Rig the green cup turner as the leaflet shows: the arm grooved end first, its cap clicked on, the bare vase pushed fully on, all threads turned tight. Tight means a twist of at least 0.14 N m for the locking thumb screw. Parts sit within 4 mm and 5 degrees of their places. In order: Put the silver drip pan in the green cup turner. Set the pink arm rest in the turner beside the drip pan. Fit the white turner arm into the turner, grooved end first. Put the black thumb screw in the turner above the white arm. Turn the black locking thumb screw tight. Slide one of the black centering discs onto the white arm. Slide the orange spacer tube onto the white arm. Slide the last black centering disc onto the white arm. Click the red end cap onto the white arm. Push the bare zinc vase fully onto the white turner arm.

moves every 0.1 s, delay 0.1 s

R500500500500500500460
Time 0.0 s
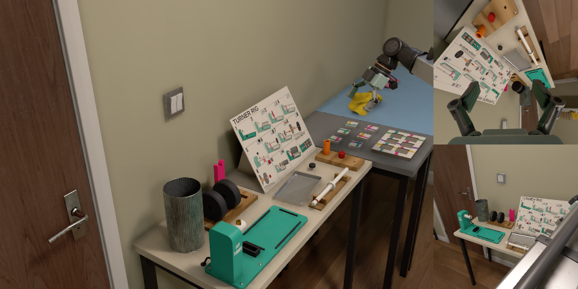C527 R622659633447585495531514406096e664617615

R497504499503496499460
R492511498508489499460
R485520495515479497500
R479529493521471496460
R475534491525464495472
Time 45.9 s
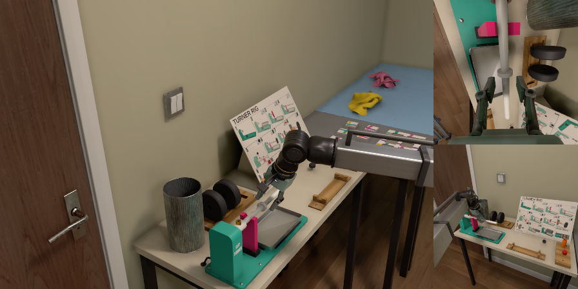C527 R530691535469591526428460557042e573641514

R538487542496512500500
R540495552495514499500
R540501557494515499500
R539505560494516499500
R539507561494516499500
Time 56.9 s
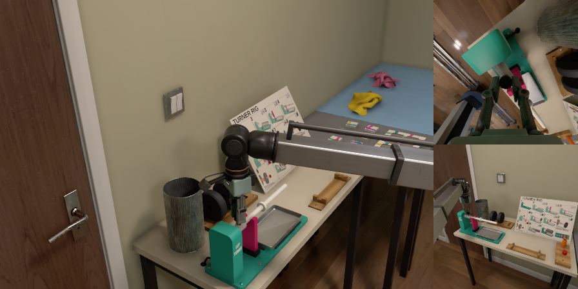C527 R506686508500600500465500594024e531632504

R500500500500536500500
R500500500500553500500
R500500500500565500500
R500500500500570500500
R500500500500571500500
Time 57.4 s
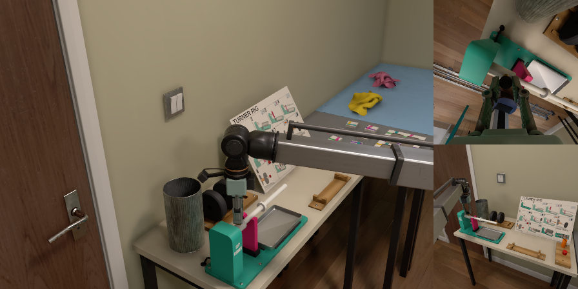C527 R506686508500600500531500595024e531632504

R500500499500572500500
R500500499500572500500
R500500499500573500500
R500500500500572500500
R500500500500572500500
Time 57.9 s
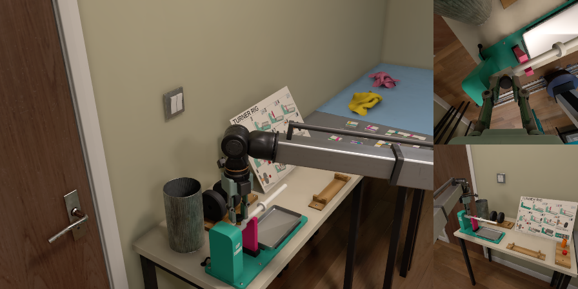C527 R506686508500600500597500526024e531632504

R500500500500572500500
R500500499500573500500
R500500499500573500500
R500500499500573500500
R500500499500572500500
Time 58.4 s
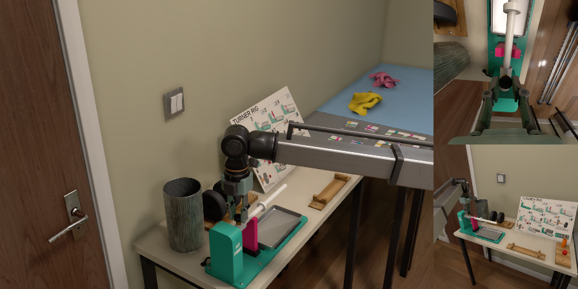C527 R506686508500600500574500433024e530632504

R500500500500570500500
R500500500500558500500
R500500500500544500500
R500500500500526500500
hold
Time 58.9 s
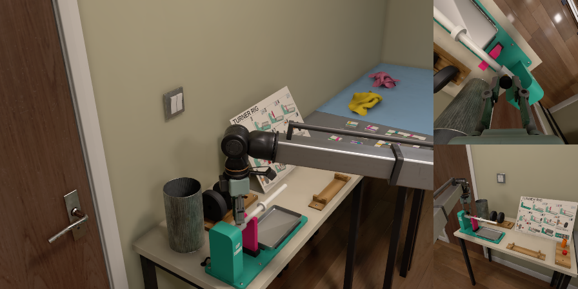C527 R506686508500600500509500400024e530632504

hold
hold
hold
R500500500500492500510
R500500500500481500500
R500500500500462500500
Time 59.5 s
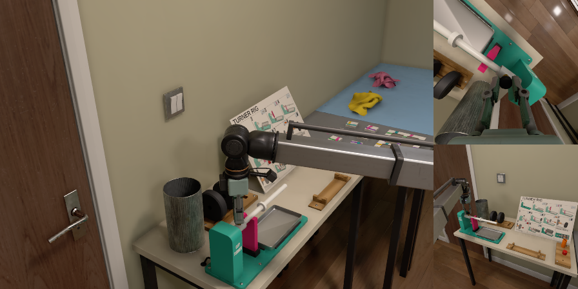C527 R506686508500600500509500400028e530632504

R500500500500445500500
R500500500500433500500
R500500500500427500500
R500500500500425500500
R500500500500424500500
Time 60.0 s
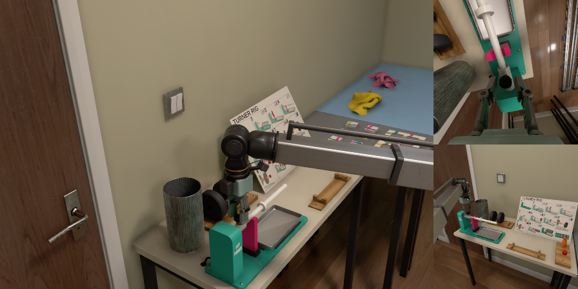C527 R506686508500600500576500436034e530632504

R500500500500424500500
R500500500500425500500
R500500500500425500500
R500500500500425500500
R500500500500424500500
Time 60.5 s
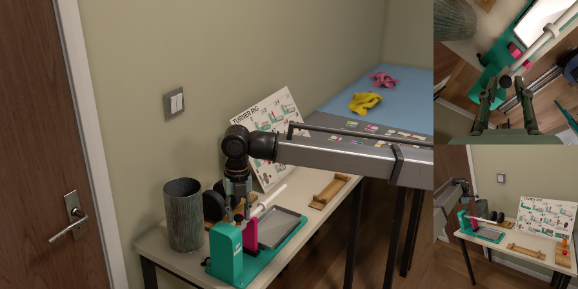C527 R506686508500600500594500533034e531632503

R500500500500424500500
R500500500500424500500
R500500500500424499500
R500500500500424499500
R500500500500424499500
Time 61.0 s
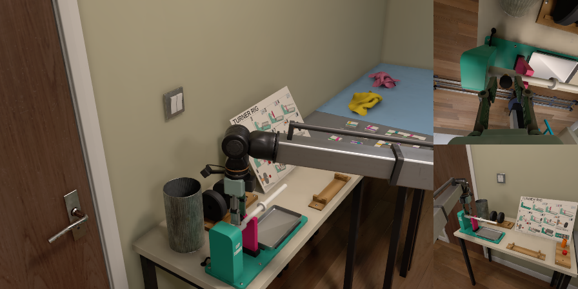C527 R506686508500600500520500598034e531632504

R500500500500425500500
R500500500500425500500
R500500500500425500500
R500500500500424500500
R500500500500424500500
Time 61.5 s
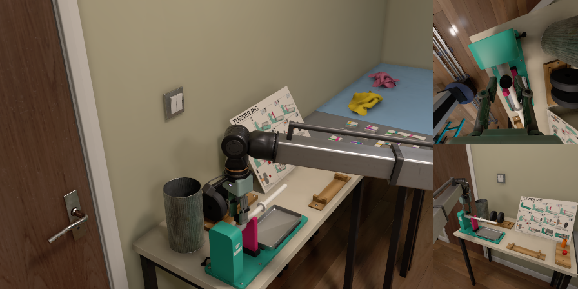C527 R506686508500600500426500567034e531632503

R500500500500424500500
R500500500500424500500
R500500500500424500500
R500500500500424500500
R500500500500427500500
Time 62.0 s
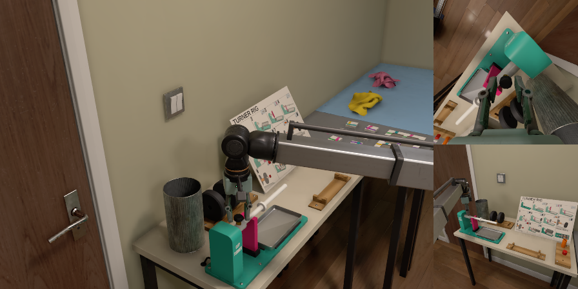C527 R506686508500600500405500470034e531633504

R500500500500439500500
R500500500500455500500
R500500500500474500500
R500500500500487500500
hold
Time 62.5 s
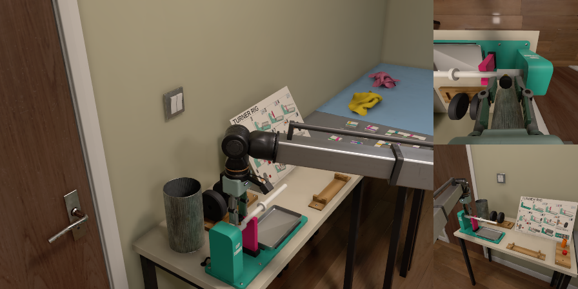C527 R506686508500600500446500416034e531633504

hold
hold
hold
R500500500500509500485
R500500500500519500500
R500500500500538500500
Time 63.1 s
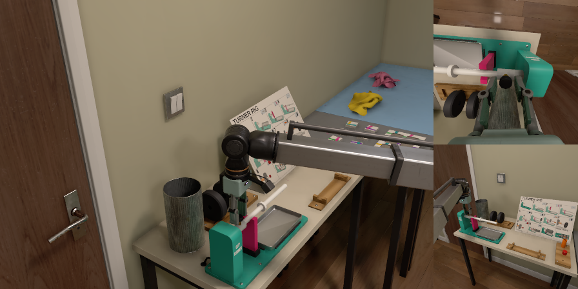C527 R506686508500600500445500416034e531633504

R500500500500555500500
R500500500500568500500
R500500500500573500500
R500500500500575500494
R500500500500576500500
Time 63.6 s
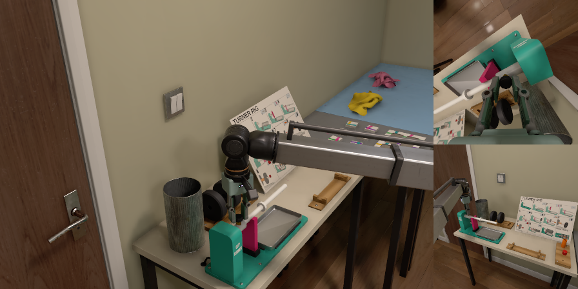C527 R506686508500600500402500480024e531633504

R500500500500576500500
R500500500500576500500
R500500500500576500500
R500500500500576500500
R501500500500576500500
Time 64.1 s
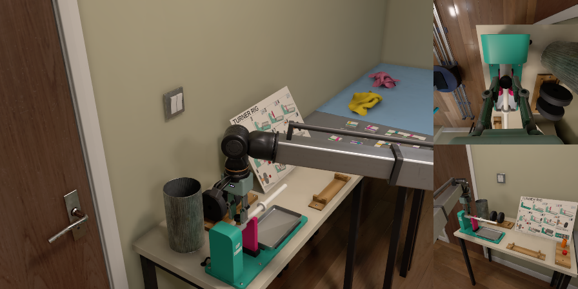C527 R506686508500600500433500574024e530633504

R501500500500576500500
R501500500500576500500
R501500500500573500500
R501500500500560500500
R501500500500545500500
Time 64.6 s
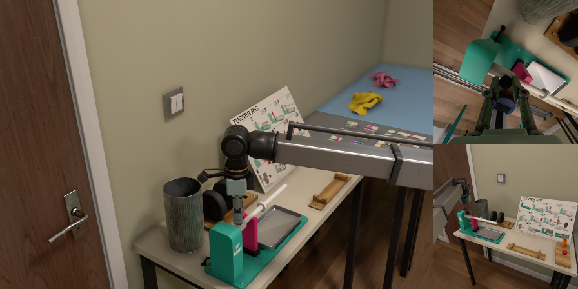C527 R506686508500600500529500596024e531633504

R501500500500533500500
R501500500500528500500
R501500500500526500500
R501500500500528500500
R501500500500540500500
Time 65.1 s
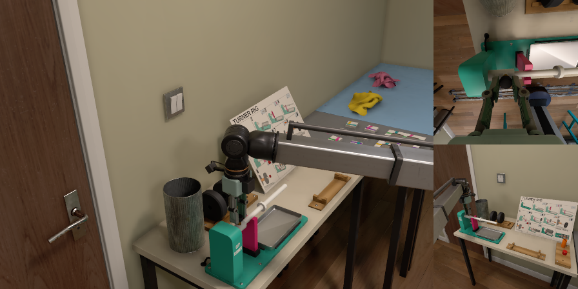C527 R506686508500600500569500573024e531633504

R500500500500555500500
R500500499500567500500
R500500499500573500500
R500500499500575500500
R500500500500576500500
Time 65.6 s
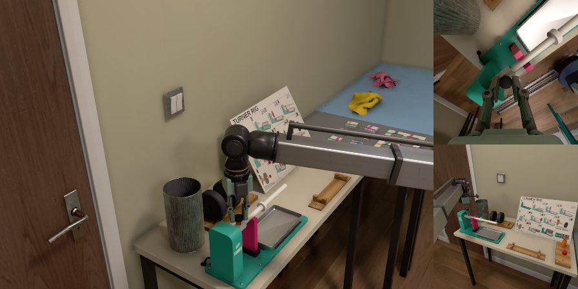C527 R506686508500600500600500502024e531633504

R500500500500576500500
R500500500500576500500
R500500500500576500500
R500499500500573500500
R500499500500556500500
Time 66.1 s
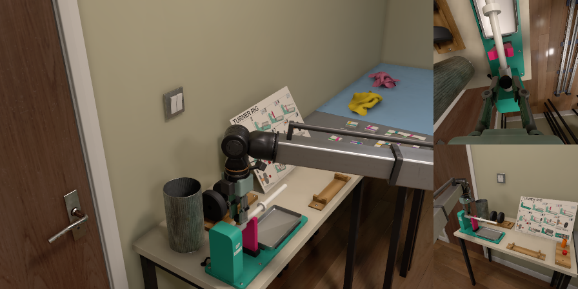C527 R506686508500600500553500415024e531633504

R500499500500536500500
R500499500500520500500
R500499500500512500500
R500499500500510500500
R500499500500508500500
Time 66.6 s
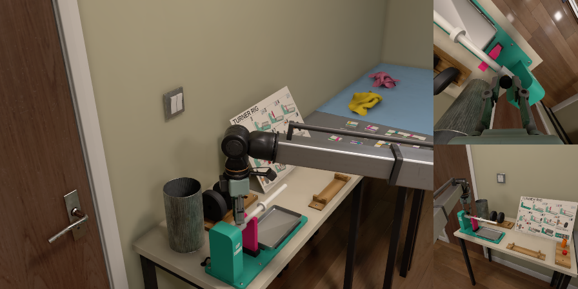C527 R506686508500600500511500401024e531633504

R500499500500506500500
hold
hold
hold
hold
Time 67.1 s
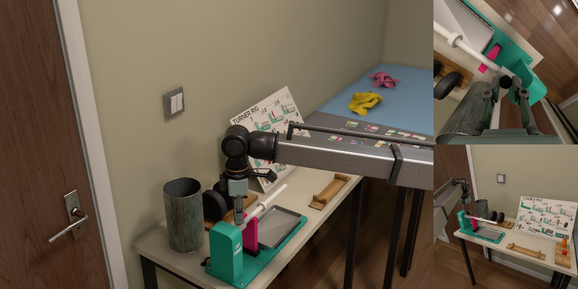C527 R506686508500600500504500400024e531633504

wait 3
R500498500
hold
hold
R500499500500492500510
R500499500500481500500
R500499500500462500500
R500500500500445500500
R500501500500432500500
R500501500500427500500
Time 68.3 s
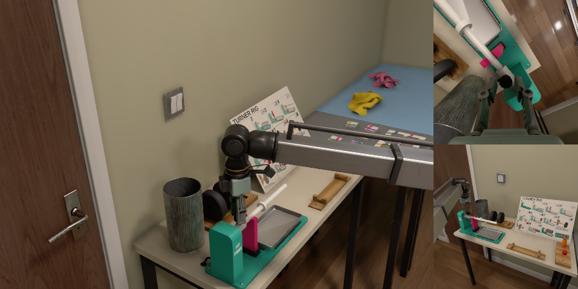C527 R506686508500600500545500410034e531632504

R500500500500425500500
R500500500500425500500
R500500500500424500500
R500500500500424500500
R500500500500424500500
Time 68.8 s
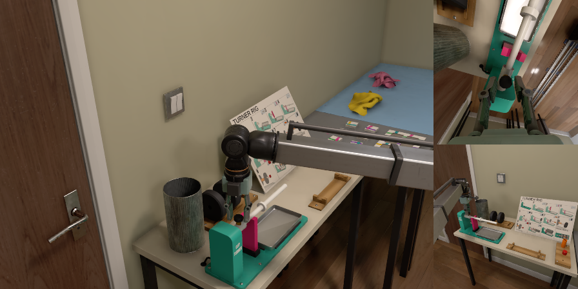C527 R506686508500600500600500492034e531633504

R500500500500424500500
R500500500500424499500
R500500500500424499500
R500500500500424499500
R500500500500424500500
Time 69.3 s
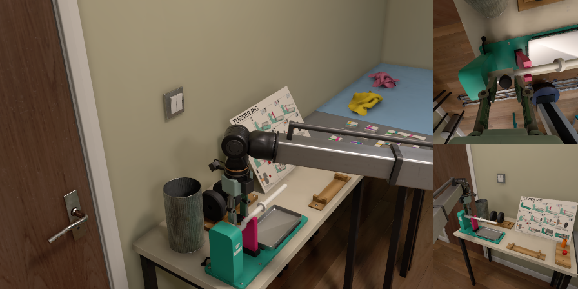C527 R506686508500600500557500582034e530633504

R500500500500424500500
R500500500500425500500
R500500500500425500500
R500500500500425500500
R500500500500424500500
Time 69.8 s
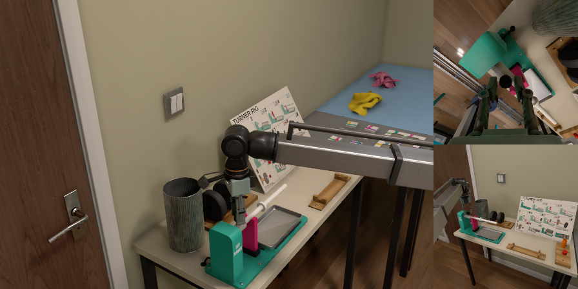C527 R506686508500600500459500591034e531633504

R500500500500424500500
R500500500500424500500
R500500500500424500500
R500500500500424500500
R500500500500424500500
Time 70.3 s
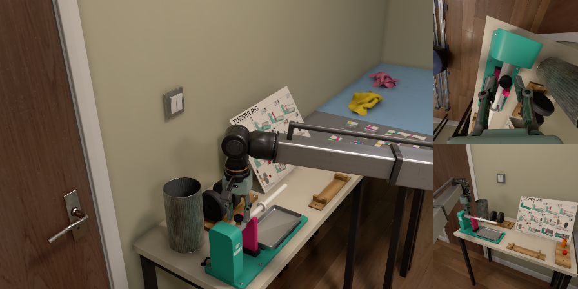C527 R506686508500600500401500511034e531633504

R500500500500424500500
R500500500500427500500
R500500500500439500500
R500500500500455500500
R500500500500473500500
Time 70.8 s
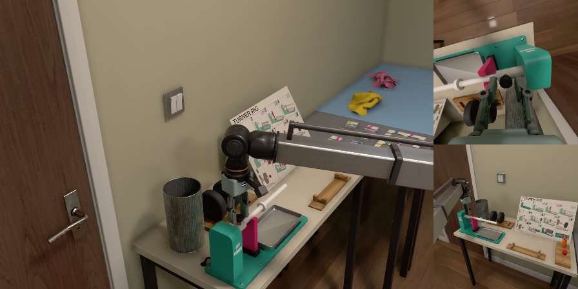C527 R506686508500600500435500424034e531633504

hold
hold
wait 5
R500501499
hold
hold
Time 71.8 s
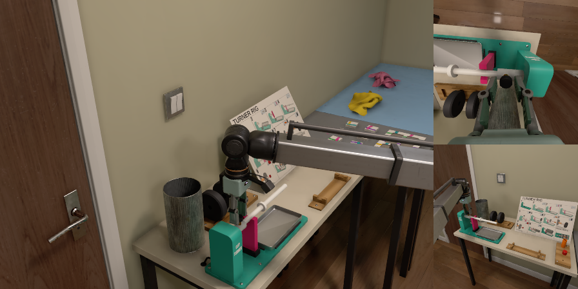C527 R506686508500600500448500414034e531633504

R500500500500508500485
R500500500500519500500
R500500500500538500500
R500500500500555500500
R500500500500568500500
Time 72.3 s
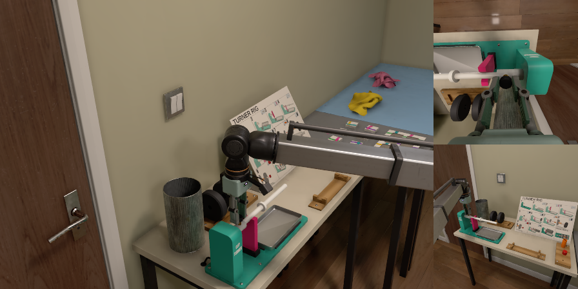C527 R506686508500600500429500429024e531633504

R500500500500573500500
R500500500500575500494
R500500500500576500500
R500500500500576500500
R500500500500576500500
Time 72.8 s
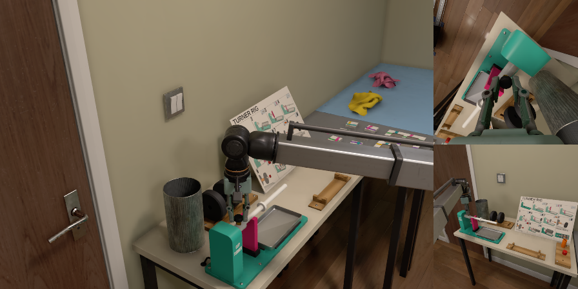C527 R506686508500600500402500521024e531633504

R500500500500576500500
R500500500500576500500
R500500500500576500500
R500500500500576500500
R501500500500576500500
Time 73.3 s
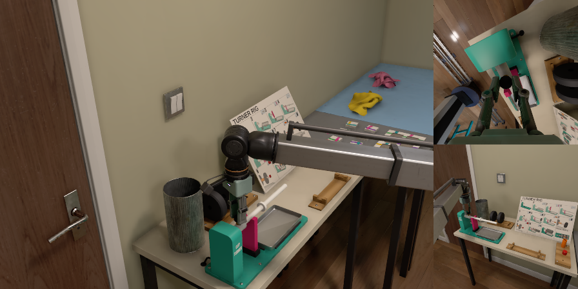C527 R506686508500600500468500595024e531633504

R501500500500573500500
R501500500500561500500
R501500500500546500500
R501500500500534500500
R501500500500527500500
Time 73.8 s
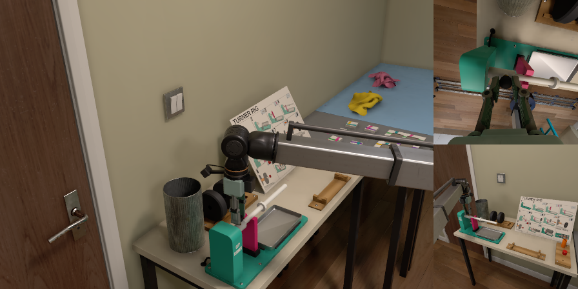C527 R506686508500600500551500586024e531633504

R500500500500525500500
R500499499500527500500
R500499499500540500500
R500499499500556500500
R500499500500568500500
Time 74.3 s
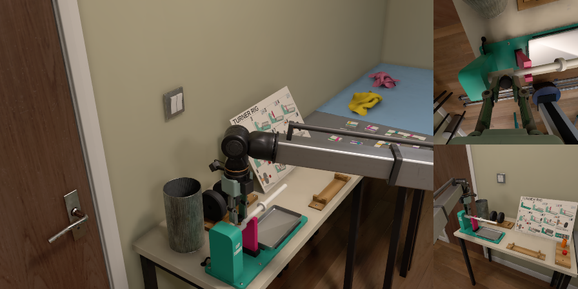C527 R506686508500600500582500557024e531633504

R500499500500573500500
R500499500500575500500
R500499500500573500500
R500499499500561500500
R500499499500546500500
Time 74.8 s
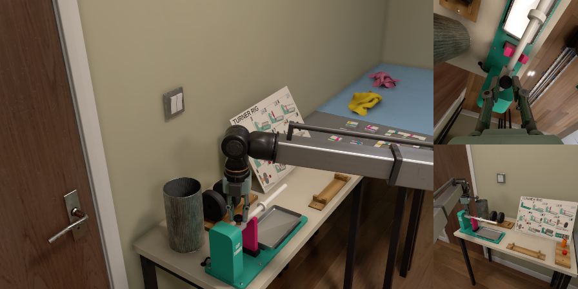C527 R506687508500600500593500463024e531633504

R500499499500533500500
R500499500500527500500
R500499500500526500500
R500499500500528500500
R500499500500541500500
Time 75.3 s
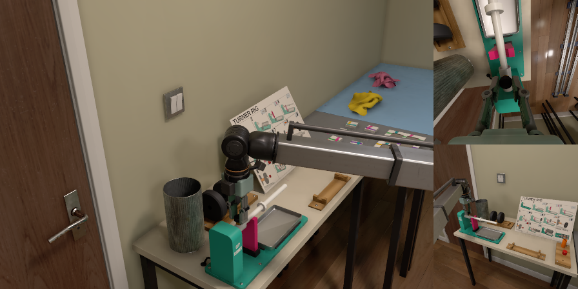C527 R506687508500600500566500425024e531633504

R500499499500553500500
R500499499500552500500
R500499500500542500500
R500499500500526500500
hold
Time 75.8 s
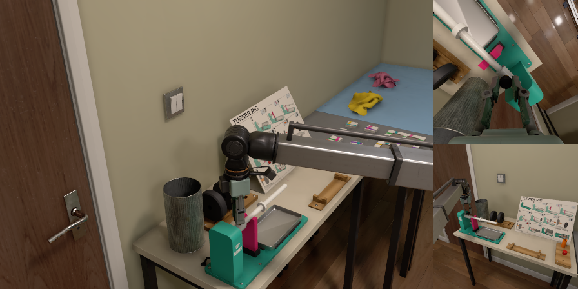C527 R506687508500600500512500401024e531633504

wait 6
R500498500
hold
hold
R500499500500492500510
R500499500500481500500
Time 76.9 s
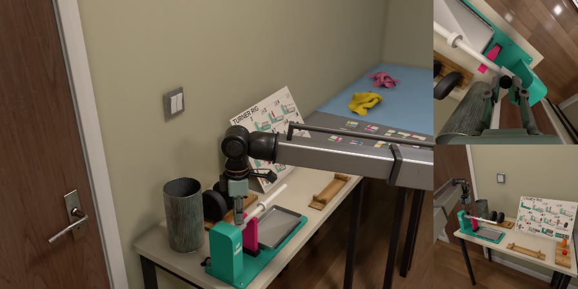C527 R506687508500600500505500400024e531633504

R500499500500462500500
R500500500500445500500
R500501500500432500500
R500500500500427500500
R500500500500425499500
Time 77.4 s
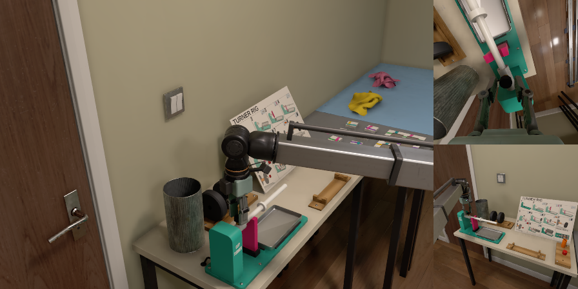C527 R506686508500600500569500428034e531633504

R500500500500424499500
R500500500500424499500
R500500500499424500500
R500500500499424500500
R500500500500424500500
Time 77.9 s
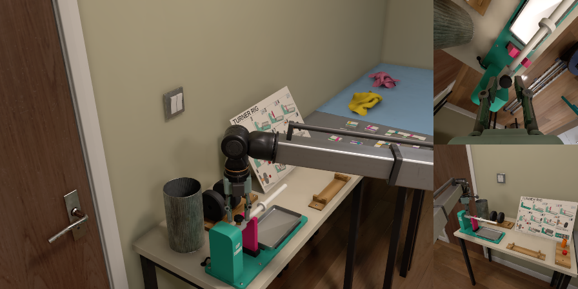C527 R506686508500600500597500523034e531633504

R500500500500424500500
R500500500500424500500
R500500500500425500500
R500500500500425500500
R500500500500424500500
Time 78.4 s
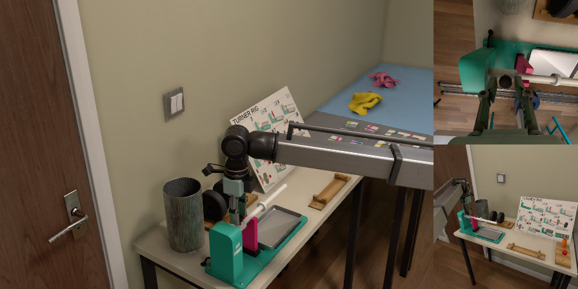C527 R506686508500600500530500595034e531633504

R500500500500424500500
R500500500500424500500
R500500500500424500500
R500500500500424500500
R500500500500424500500
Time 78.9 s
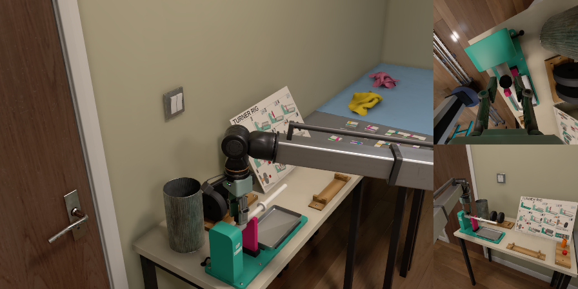C527 R506686508500600500433500574034e531633504

R500500500500424500500
R500500500500424500500
R500500500500425500500
R500500500500425500500
R500500500500425500500
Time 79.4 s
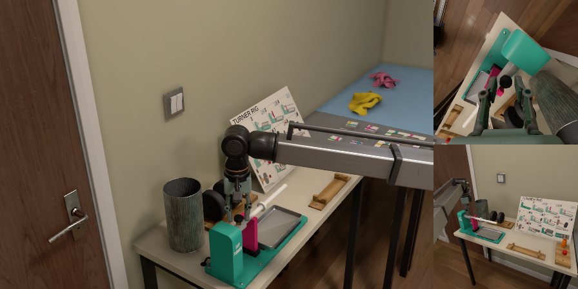C527 R506686508500600500402500480034e531633504

R500500500500426500500
R500500500500439500500
R500500500500455500500
R500500500500473500500
hold
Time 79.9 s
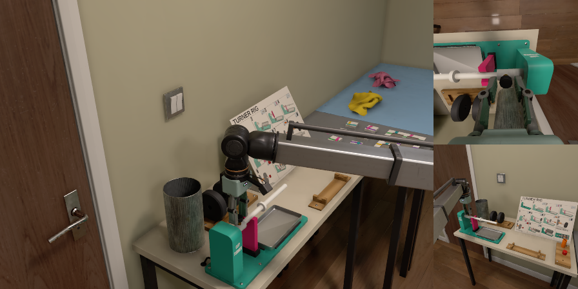C527 R506686508500600500445500417034e531633504

hold
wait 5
R500501499
hold
hold
R500500500500508500485
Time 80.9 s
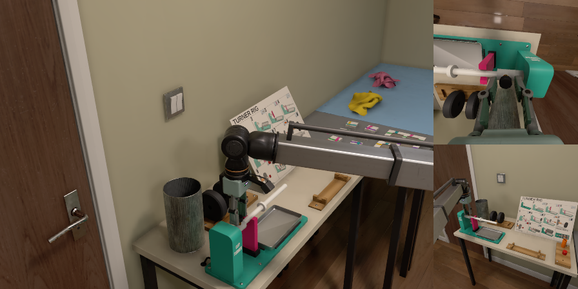C527 R506687508500600500448500414034e531633504

R500500500500519500500
R500500500500538500500
R500500500500556500500
R500500500500568500500
R500500500500573500500
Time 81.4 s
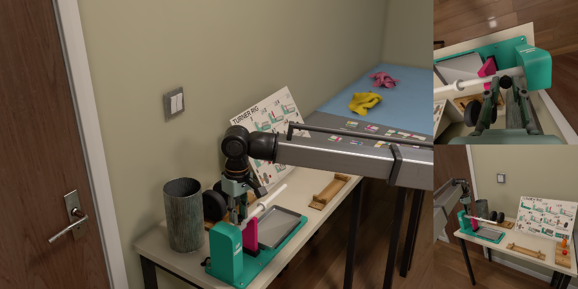C527 R506687508500600500413500451024e531633504

R500500500500575500494
R500500500500576500500
R500500500500576500500
R500500500500576500500
R500500500500576500500
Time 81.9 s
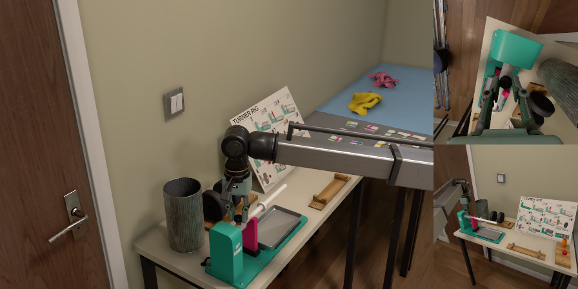C527 R506687508500600500413500550024e531633504

R500500500500576500500
R501500500500576500500
R501500500500576500500
R501500500500576500500
R501500500500576500500
